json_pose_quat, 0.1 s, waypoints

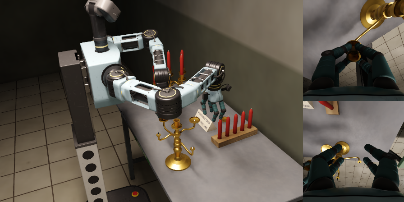R 464 -323 1060, 0 0 -100, 15 -99 0, 50, tips 19 -33 131, 19 33 131, -19 33 131, -19 -33 131. L 299 -108 975, 0 1 -100, -57 -82 -1, 5, tips 19 10 131, 19 -11 131, -19 -11 131, -19 12 132. Base. Camera -106 -1393 1828, 23 84 -50, 95 -30 -7
{"right": {"position": [0.464, -0.323, 1.060], "rotation": [0.002, -0.997, -0.075, 0.002], "gripper": 0.050, "thumb": [0.019, -0.033, 0.131], "index": [0.019, 0.033, 0.131], "middle": [-0.019, 0.033, 0.131], "ring": [-0.019, -0.033, 0.131]}, "left": {"position": [0.299, -0.108, 0.975], "rotation": [0.004, -0.954, 0.301, 0.002], "gripper": 0.005, "thumb": [0.019, 0.010, 0.131], "index": [0.019, -0.011, 0.131], "middle": [-0.019, -0.011, 0.131], "ring": [-0.019, 0.012, 0.132]}, "base": [0.000, 0.000, 0.000]}

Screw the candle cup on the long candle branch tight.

{"right": {"position": [0.464, -0.322, 1.060], "rotation": [0.001, -0.997, -0.079, -0.001], "gripper": 0.051, "index": [0.019, 0.034, 0.131], "middle": [-0.019, 0.034, 0.131]}, "left": {"position": [0.299, -0.109, 0.975], "rotation": [0.005, -0.829, 0.559, 0.002], "gripper": 0.000, "thumb": [0.019, 0.006, 0.131], "index": [0.019, -0.012, 0.131], "middle": [-0.019, -0.012, 0.131], "ring": [-0.019, 0.013, 0.131]}, "base": [0.001, 0.000, -0.001]}
